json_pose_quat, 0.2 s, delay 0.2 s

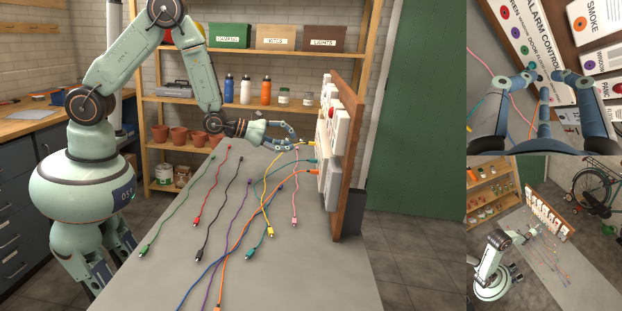R 600 127 154, 96 17 -24, 28 -81 52, 26, tips 0 -21 147, 18 11 146, -18 11 147. Base. Camera 621 -855 477, -19 91 -36, 98 22 3
{"arm": {"position": [0.600, 0.127, 0.154], "rotation": [0.121, 0.733, 0.288, 0.604], "gripper": 0.026, "thumb": [0.000, -0.021, 0.147], "index": [0.018, 0.011, 0.146], "middle": [-0.018, 0.011, 0.147]}, "base": [0.000, 0.000, 0.000]}

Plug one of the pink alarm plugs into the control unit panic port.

{"arm": {"position": [0.606, 0.245, 0.145], "rotation": [0.025, 0.700, 0.446, 0.557], "index": [0.019, 0.011, 0.146], "middle": [-0.019, 0.011, 0.146]}}
